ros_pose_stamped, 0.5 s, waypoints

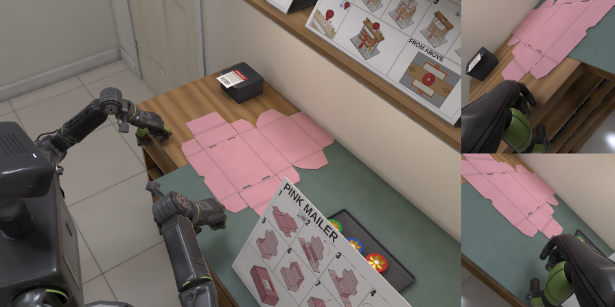R 432 20 865, 2 2 -100, 90 43 3, 22, tips 17 21 106, 17 73 107, 6 44 74, -10 40 66, -21 39 60. L 364 436 805, 0 0 -100, -100 0 0, 21, tips 16 -22 107, 17 -72 107, 6 -44 74, -10 -40 66, -21 -39 59. Base. Camera 285 -696 1893, 20 67 -72, 96 -30 -1
right_pose: {position: {x: 0.4323, y: 0.0205, z: 0.8652}, orientation: {x: 0.535, y: 0.845, z: 0.015, w: 0.002}}
right_gripper: {position: 0.0222}
right_thumb: {thumb_x: 0.0171, thumb_y: 0.0211, thumb_z: 0.1060}
right_index: {index_x: 0.0168, index_y: 0.0728, index_z: 0.1071}
right_middle: {middle_x: 0.0059, middle_y: 0.0438, middle_z: 0.0743}
right_ring: {ring_x: -0.0097, ring_y: 0.0404, ring_z: 0.0661}
right_little: {little_x: -0.0209, little_y: 0.0388, little_z: 0.0597}
left_pose: {position: {x: 0.3641, y: 0.4361, z: 0.8047}, orientation: {x: 0.707, y: -0.707, z: 0.000, w: 0.001}}
left_gripper: {position: 0.0211}
left_thumb: {thumb_x: 0.0164, thumb_y: -0.0217, thumb_z: 0.1066}
left_index: {index_x: 0.0166, index_y: -0.0721, index_z: 0.1075}
left_middle: {middle_x: 0.0061, middle_y: -0.0435, middle_z: 0.0744}
left_ring: {ring_x: -0.0100, ring_y: -0.0401, ring_z: 0.0657}
left_little: {little_x: -0.0211, little_y: -0.0392, little_z: 0.0593}
base: {forward: 0.0000, left: 0.0000, turn_left: 0.000}

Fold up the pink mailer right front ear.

right_pose: {position: {x: 0.5245, y: 0.0092, z: 0.8345}, orientation: {x: 0.596, y: 0.803, z: -0.001, w: -0.002}}
right_gripper: {position: 0.0223}
right_thumb: {thumb_x: 0.0171, thumb_y: 0.0209, thumb_z: 0.1061}
right_index: {index_x: 0.0168, index_y: 0.0729, index_z: 0.1071}
right_middle: {middle_x: 0.0060, middle_y: 0.0438, middle_z: 0.0744}
right_little: {little_x: -0.0206, little_y: 0.0388, little_z: 0.0598}
left_pose: {position: {x: 0.3644, y: 0.4358, z: 0.8048}, orientation: {x: 0.707, y: -0.707, z: 0.000, w: 0.001}}
left_gripper: {position: 0.0210}
left_thumb: {thumb_x: 0.0165, thumb_y: -0.0214, thumb_z: 0.1058}
left_index: {index_x: 0.0161, index_y: -0.0724, index_z: 0.1074}
left_middle: {middle_x: 0.0061, middle_y: -0.0436, middle_z: 0.0739}
left_little: {little_x: -0.0216, little_y: -0.0392, little_z: 0.0596}
